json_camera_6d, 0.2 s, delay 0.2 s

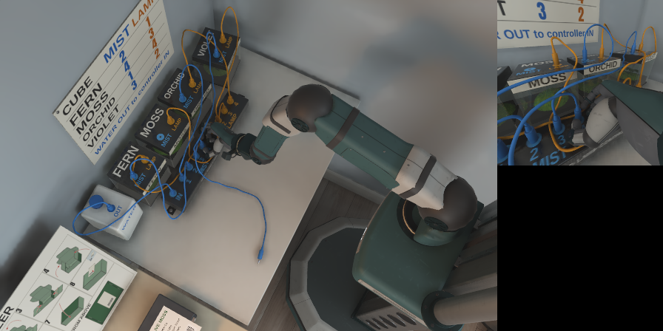R -145 -63 1434, -70 40 60, -28 -92 28, 15, tips 17 27 106, 17 69 108, 7 44 74. Base. Camera 1361, 2 -37 -93
{"arm": {"position": [-0.145, -0.063, 1.434], "rotation": [-0.659, -0.030, -0.751, -0.281, -0.917, 0.284], "gripper": 0.015, "thumb": [0.017, 0.027, 0.106], "index": [0.017, 0.069, 0.108], "middle": [0.007, 0.044, 0.074]}, "base": [0.000, 0.000, 0.000]}

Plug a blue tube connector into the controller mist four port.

{"arm": {"position": [-0.088, -0.091, 1.385], "rotation": [-0.675, -0.071, -0.735, -0.217, -0.932, 0.290], "gripper": 0.011, "thumb": [0.017, 0.028, 0.106], "index": [0.018, 0.065, 0.107], "middle": [0.007, 0.043, 0.074]}, "base": [0.000, 0.000, 0.000]}
